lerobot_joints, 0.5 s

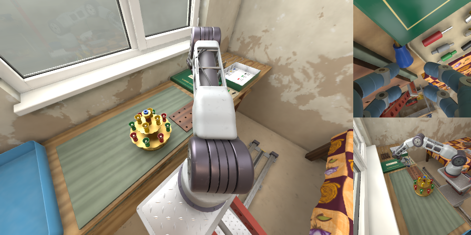R joints 45 67 63 -24 86 89, 616 -486 63, -67 8 -74, -44 -84 31, 32, tips 18 -24 147, 18 24 147, -18 24 147, -18 -24 147. Torso joints 430. Base. Head -43 49. Camera 260 137 617, 48 -45 -76, -68 -73 0
{"j1.pos": 44.7, "j2.pos": 66.7, "j3.pos": 63.3, "j4.pos": -24.4, "j5.pos": 86.0, "j6.pos": 89.0, "grip.pos": 25, "thumb_x.pos": 18.3, "thumb_y.pos": -24.2, "thumb_z.pos": 146.6, "index_x.pos": 18.4, "index_y.pos": 23.9, "index_z.pos": 146.6, "middle_x.pos": -18.4, "middle_y.pos": 24.1, "middle_z.pos": 146.7, "ring_x.pos": -18.4, "ring_y.pos": -23.7, "ring_z.pos": 146.5, "t1.pos": 429.8, "forward.pos": 0.0, "left.pos": 0.0, "turn_left.pos": 0.0, "pan.pos": -43.0, "tilt.pos": 49.2}

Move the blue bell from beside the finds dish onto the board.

{"j1.pos": 46.4, "j2.pos": 77.9, "j3.pos": 47.2, "j4.pos": -20.9, "j5.pos": 101.6, "j6.pos": 90.0, "grip.pos": 18, "thumb_x.pos": 18.3, "thumb_y.pos": -19.2, "thumb_z.pos": 146.6, "index_x.pos": 18.4, "index_y.pos": 18.7, "index_z.pos": 146.6, "middle_x.pos": -18.4, "middle_y.pos": 18.9, "middle_z.pos": 146.7, "ring_x.pos": -18.4, "ring_y.pos": -18.7, "ring_z.pos": 146.5, "t1.pos": 429.8, "forward.pos": 0.0, "left.pos": 0.1, "turn_left.pos": 0.0, "pan.pos": -43.0, "tilt.pos": 49.2}
